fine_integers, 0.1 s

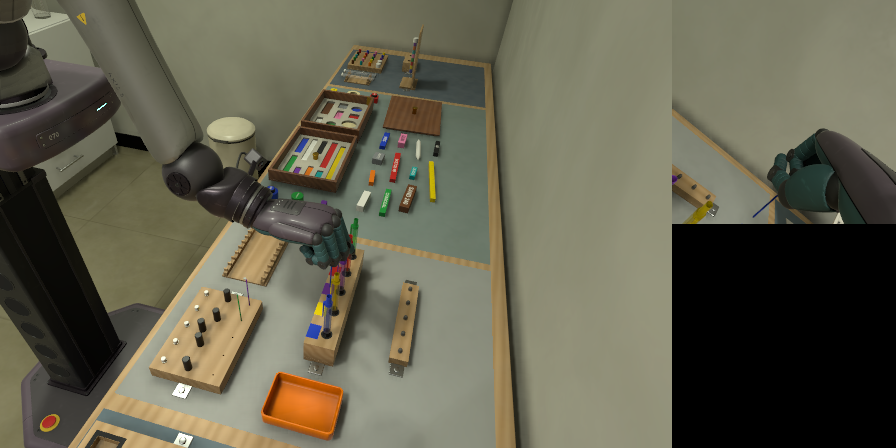R 674 -124 209, 52 -10 -85, 85 5 52, 0, tips 35 65 102, 19 43 64, 6 40 64, -10 37 58, -22 38 55. Base. Camera 752 -544 649, -16 75 -64, 97 25 5
67428,-12413,20936,18490,18934,4207,0,3455,6527,10225,1919,4326,6356,561,4015,6381,-1017,3728,5842,-2239,3780,5467,0,0,0

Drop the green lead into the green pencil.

67438,-12435,20165,18483,18931,4207,0,3479,6517,10207,1956,4314,6417,562,4018,6366,-1021,3735,5833,-2204,3775,5506,0,-10,0
